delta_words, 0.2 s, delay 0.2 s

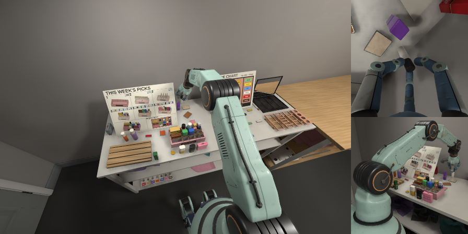R 48 610 724, -20 91 35, -45 -41 80, 25, tips 0 -20 146, 18 10 147, -18 11 146. Base. Camera 693, 0 77 64, 100 0 0

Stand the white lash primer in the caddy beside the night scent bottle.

R close 20t500505499i494497498m504497498
